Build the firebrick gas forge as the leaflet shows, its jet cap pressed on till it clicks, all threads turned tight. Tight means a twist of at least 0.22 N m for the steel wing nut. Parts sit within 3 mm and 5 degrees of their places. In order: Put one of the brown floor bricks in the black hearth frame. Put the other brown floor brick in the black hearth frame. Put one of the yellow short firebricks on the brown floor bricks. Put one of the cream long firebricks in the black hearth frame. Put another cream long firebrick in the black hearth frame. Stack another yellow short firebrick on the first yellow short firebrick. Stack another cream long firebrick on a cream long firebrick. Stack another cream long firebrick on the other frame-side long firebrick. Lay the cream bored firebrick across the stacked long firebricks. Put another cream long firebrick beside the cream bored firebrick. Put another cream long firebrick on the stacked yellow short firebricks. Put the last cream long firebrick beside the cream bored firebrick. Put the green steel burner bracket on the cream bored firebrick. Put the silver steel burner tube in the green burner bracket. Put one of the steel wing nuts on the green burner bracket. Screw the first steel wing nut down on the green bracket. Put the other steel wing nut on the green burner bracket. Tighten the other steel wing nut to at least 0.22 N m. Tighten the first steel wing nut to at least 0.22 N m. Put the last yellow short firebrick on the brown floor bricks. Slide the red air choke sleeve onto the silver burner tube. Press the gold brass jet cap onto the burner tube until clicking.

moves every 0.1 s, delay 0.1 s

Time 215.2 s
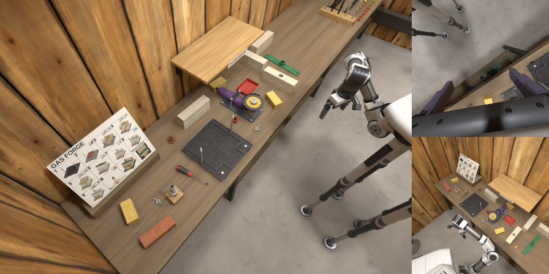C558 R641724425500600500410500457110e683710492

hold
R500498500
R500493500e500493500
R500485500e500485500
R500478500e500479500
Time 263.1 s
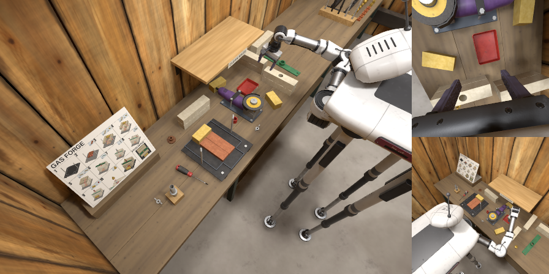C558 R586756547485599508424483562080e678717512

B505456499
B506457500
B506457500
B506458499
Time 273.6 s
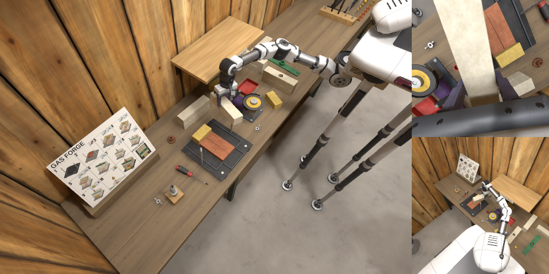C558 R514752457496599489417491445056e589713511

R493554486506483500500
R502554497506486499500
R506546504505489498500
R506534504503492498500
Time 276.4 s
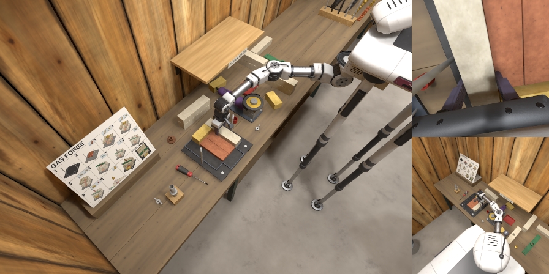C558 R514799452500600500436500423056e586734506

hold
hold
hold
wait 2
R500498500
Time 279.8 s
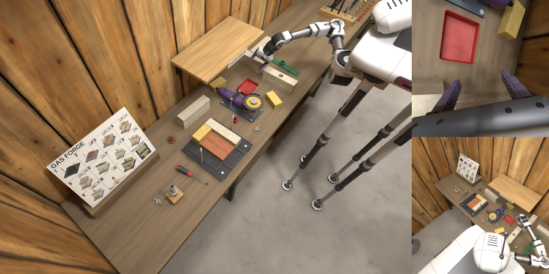C558 R575778573455589505414455525080e690724586

R519495553498510489500e502490498
R516496554498510488500e494492500
R513499554498511487500
R511502555499511487500
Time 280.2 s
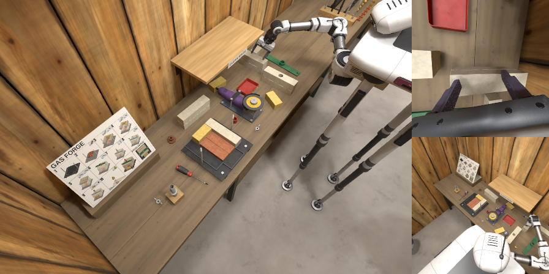C558 R582776596472596507413471540080e689720586

R510504555499510488500
R510505555498509490500
R511506554497509491500
R512507553497509492500
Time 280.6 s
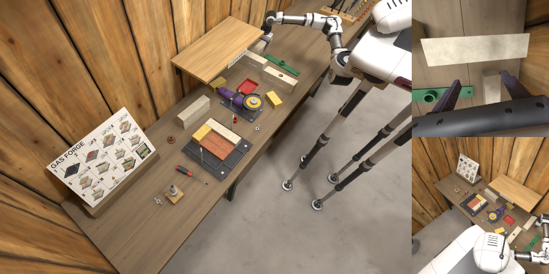C558 R586778619488599506416487552080e679720586

R512509549497509492500
R511511545497508493500
R509514536497507495500
R507514525497505497500
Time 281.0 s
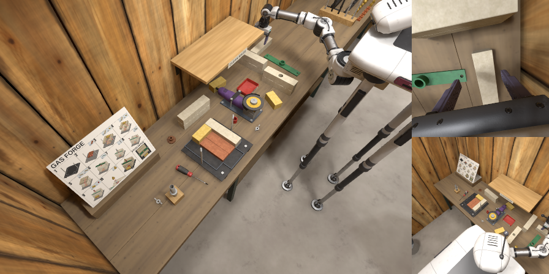C558 R591782638498600501422498563080e666723586

R504509513499503498500
R502503504500501499500
R500500500
hold
hold
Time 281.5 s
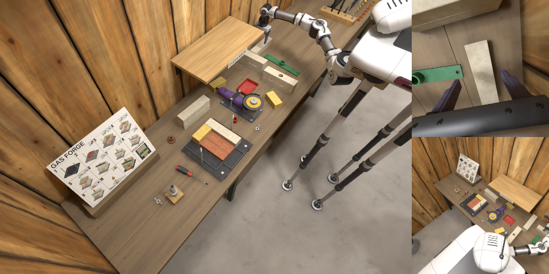C558 R592785642500600499424500564080e663725586

hold
hold
hold
R499501500
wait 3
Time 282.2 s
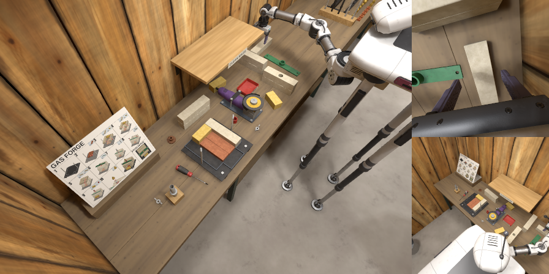C558 R592785642500600500424500564080e663725586

R503513504
R506526508
R506534508
R503534506501499500500
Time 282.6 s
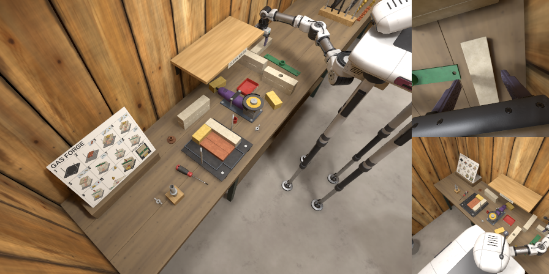C558 R593794644500600499424500565080e663730586

R502529503
R500521501
R500512500
hold
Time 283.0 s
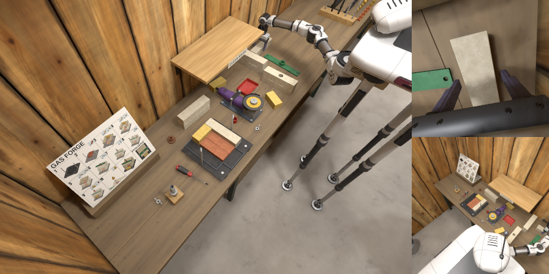C558 R594803645500600500423500564080e662735586

hold
R500500500500500500463
R500500500
hold
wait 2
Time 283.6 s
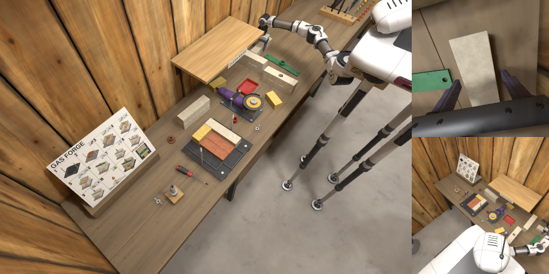C558 R594804645500600500423500564066e662735586

hold
hold
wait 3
R500492500
R501482499
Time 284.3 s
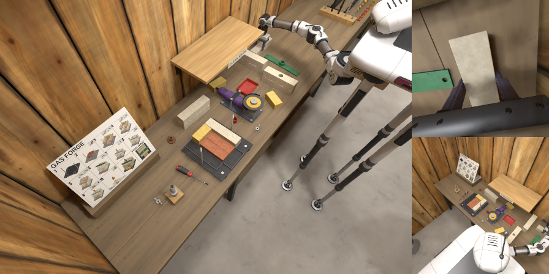C558 R594803645500600500423500564056e662734586

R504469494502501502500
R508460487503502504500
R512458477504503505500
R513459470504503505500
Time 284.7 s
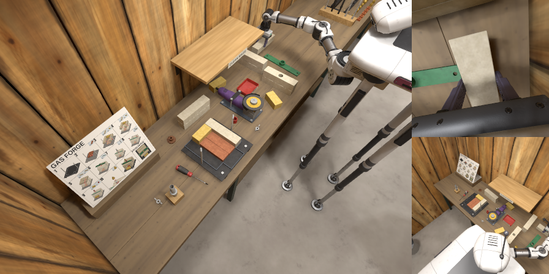C558 R597789639495600504425494566056e675726587

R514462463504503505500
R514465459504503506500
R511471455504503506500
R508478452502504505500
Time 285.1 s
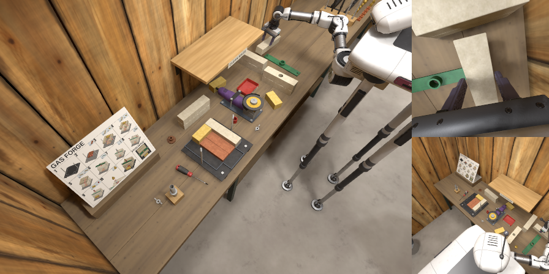C558 R602774623487599511429483568053e694716584

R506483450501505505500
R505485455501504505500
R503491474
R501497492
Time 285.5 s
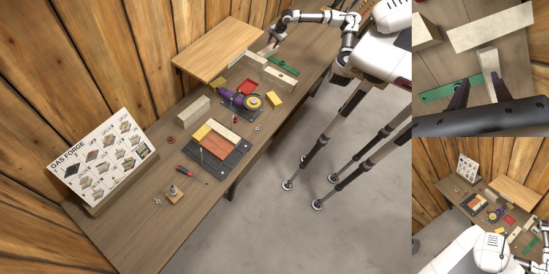C558 R605768606481597514434477571043e704711580

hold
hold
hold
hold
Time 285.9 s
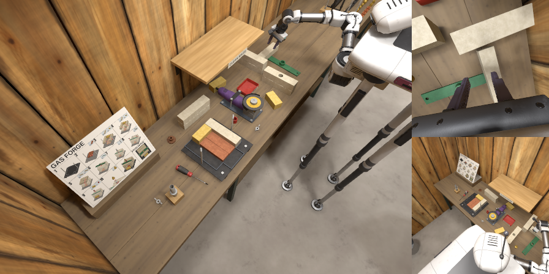C558 R605768605481597513434478572043e704711580

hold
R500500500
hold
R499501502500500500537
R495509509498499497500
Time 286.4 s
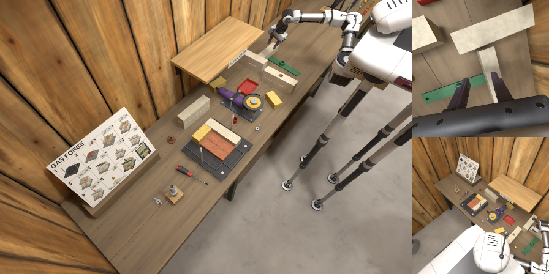C558 R605768606481597513434478572043e704711580

R490517518496498494500
R487524525494497491500
R487526527493496489500
R491524523494496490500
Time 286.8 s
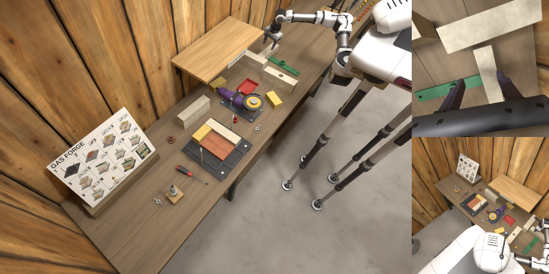C558 R600777615493600504429492570077e690716585

R495519517496497493500
R499510509498499496500
R500503503
hold
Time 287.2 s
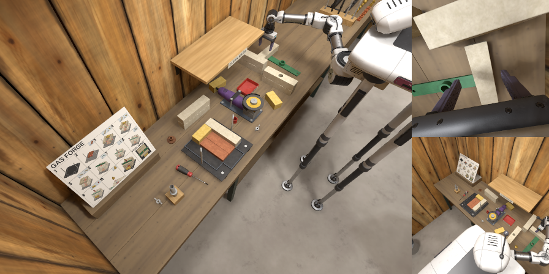C558 R598782620500600500427500568080e682719586

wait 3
R500500501
hold
R500500501
hold
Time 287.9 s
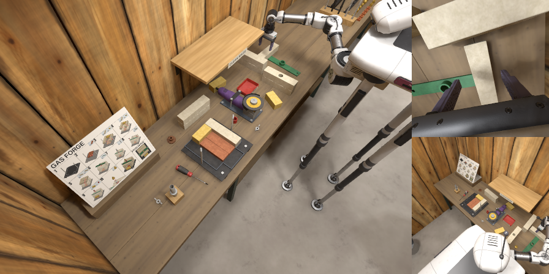C558 R599782620500600500427500568080e682719586

hold
R507506508
R515513516
R519517520
R518518520
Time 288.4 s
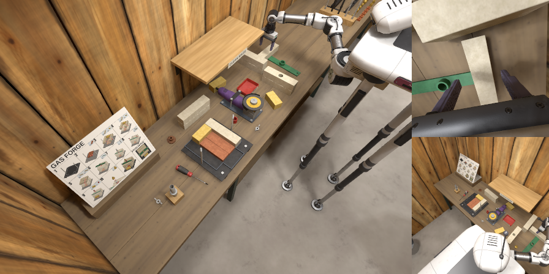C558 R602786625500600500427500568080e684721586

R518525519
R516531517
R510530511
R504522505
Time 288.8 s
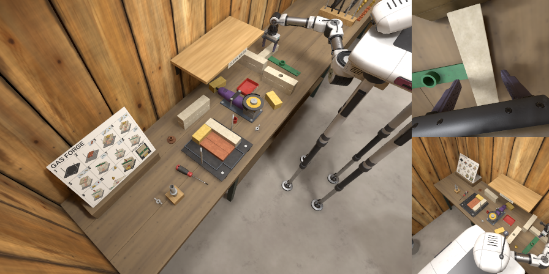C558 R610797632500600500427500568080e686728587

R501511501
R500503500
hold
R500500499500500500463
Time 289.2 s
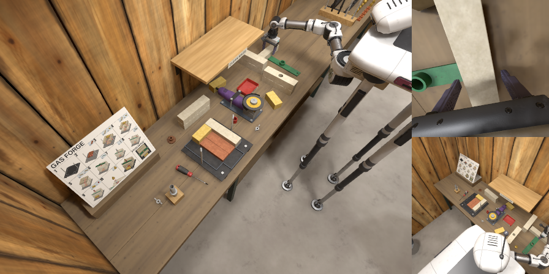C558 R610801633500600500427500568080e686729587

hold
R500500500
hold
hold
hold
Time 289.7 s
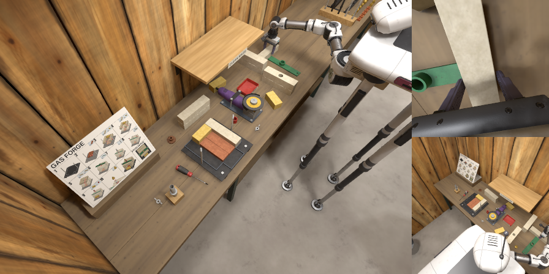C558 R610801633500600500427500568056e686729587

hold
hold
R500492500
R501482500
R504468501501498501500
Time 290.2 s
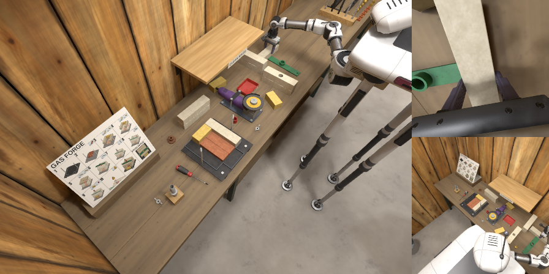C558 R610799633500600500427500568056e687727587

R507458502502496502500
R510451502502495503500
R509448498503493503500
R505452485503491503500
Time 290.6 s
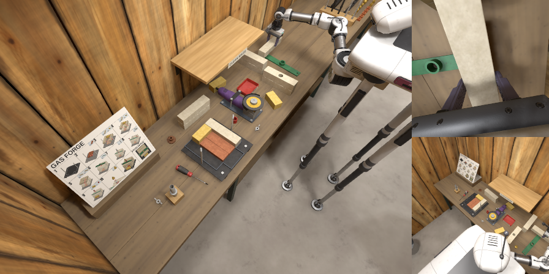C558 R614780633497600504422495562056e693718585

R499458470503489503500
R495464461503488503500
R492469457503488502500
R490474454502488502500
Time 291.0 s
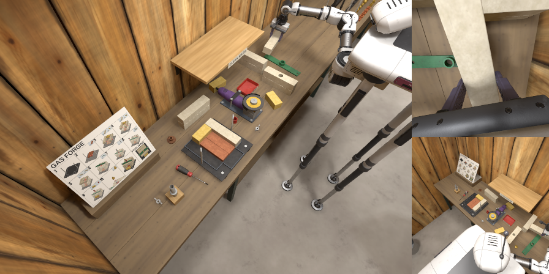C558 R612764618492599508413489548056e701709581

R488479452502488502500
R487482451503488502500
R486483450503488501500
R485485449502488501500
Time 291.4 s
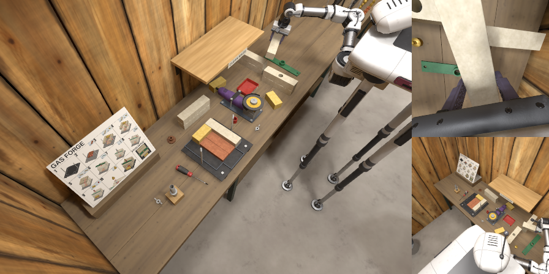C558 R607756597489599511406486531056e703703578

R484487449502488501500
R484488449502488501500e487506506
R484489450502489500500e483509509
R483490450502489500500e479499506
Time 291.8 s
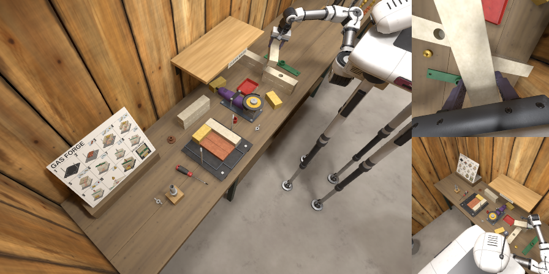C558 R601752576486598512402484513056e698703579

R483490449502489500500e476492503
R484491449502489500500e470503507
R484491450502489500500e466503507
R483492450502489500500
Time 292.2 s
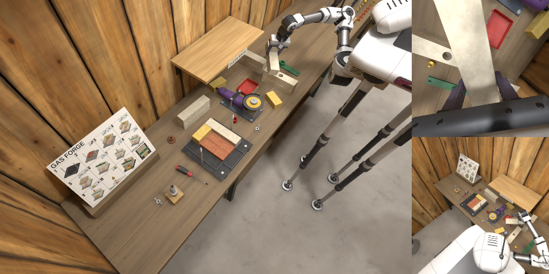C558 R594748554484598514401484497056e686703581

R483492449502489500500
R483491449502488500500e453500500
R483492450502489499500e449502498
R484493453502490499500
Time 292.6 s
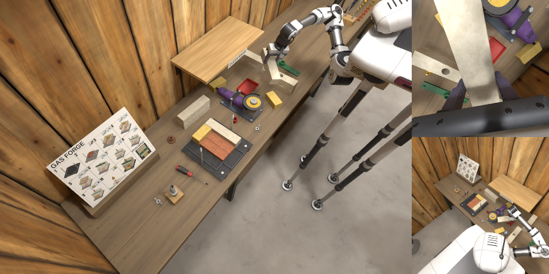C558 R587745532483597515403486480056e666700581

R485493456502491500500
R488494464501492500500e464498491
R491495474501494500500e467509495
R495497486500496500500e480509498
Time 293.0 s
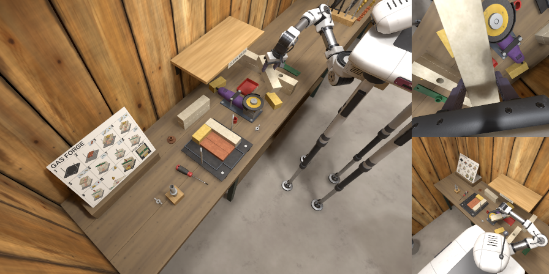C558 R582744517481597515406487468056e650699576

hold
hold
hold
hold
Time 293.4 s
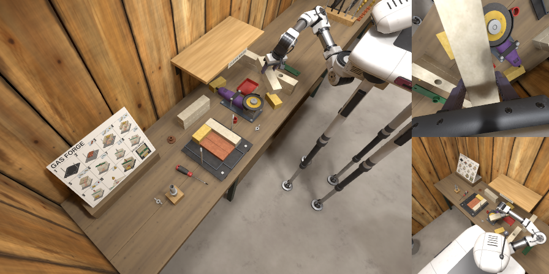C558 R581743515481597515407487467056e649700576

B500502499
B499507496
B498512493
B497517490
B497521488
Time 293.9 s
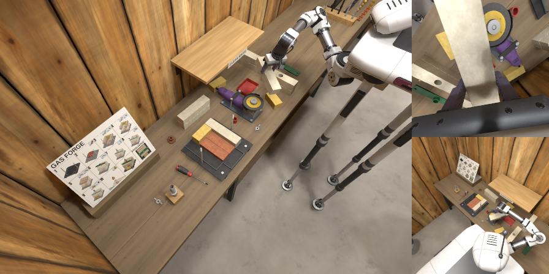C558 R580743514481597515406487468056e648700574

B497525486
B496529483
B495533481
B495536479
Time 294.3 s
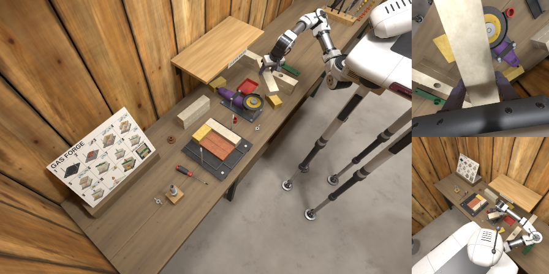C558 R577744511482597516405487472056e648700567

B495539478
B495541477
B495543476
B494544475
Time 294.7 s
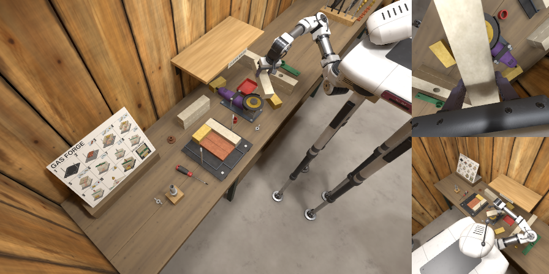C558 R571743507483597517403487479056e645700557

B494544474
B494544474
B495543475
B495542476
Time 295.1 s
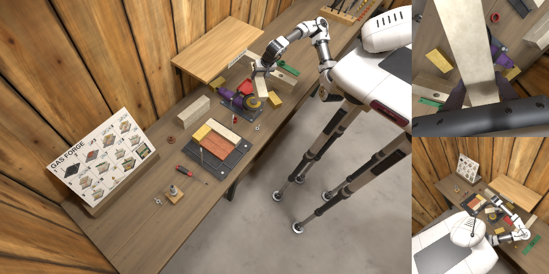C558 R565743502485597518402487486056e643700547

B495540477
B495538478
B495536480
B495533481
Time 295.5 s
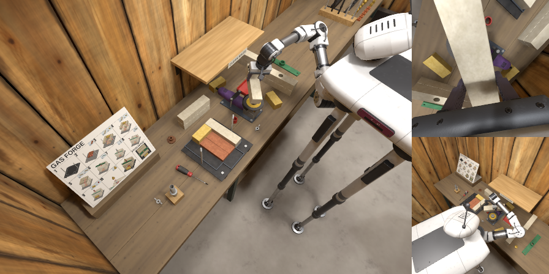C558 R559743498486597519401487493056e639700538

B496529483
B496525486
B497521488
B498516491
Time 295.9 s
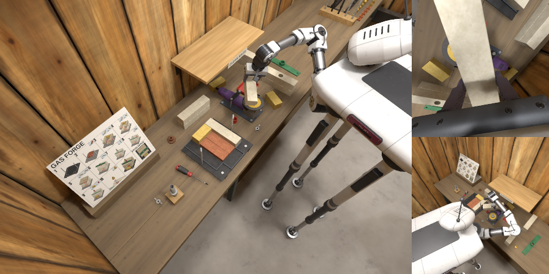C558 R554744496487597520401487498056e637700532

B499511493
B499506496
hold
hold
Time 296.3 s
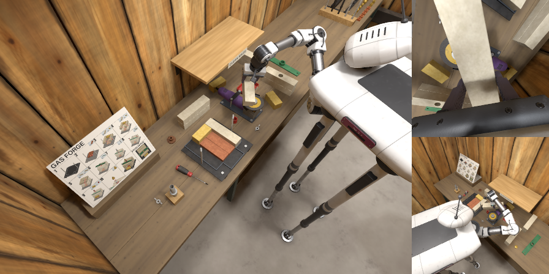C558 R553744495487597520401487500056e636700530

hold
hold
hold
R491498489500498499500
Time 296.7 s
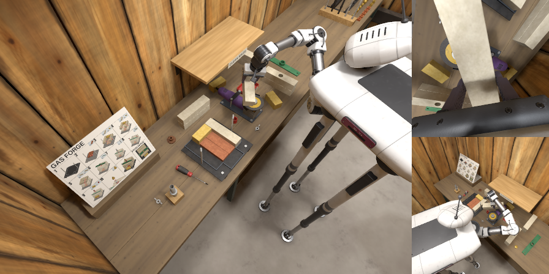C558 R553743495487597520401487499056e636700531

R481499477499495498500
R473499467499492498500
R468499463499490497500
R466500460499488496500
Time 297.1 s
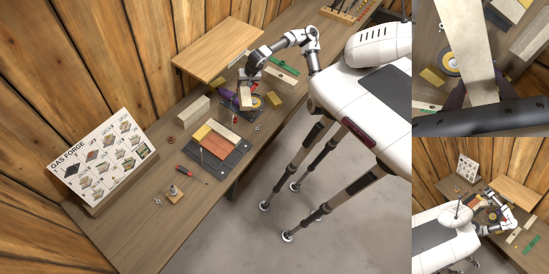C558 R542744483489598518401491489056e620696527

R466502459498487496500
R466504459498486496500
R466505460497486496500
R466507460497486497500
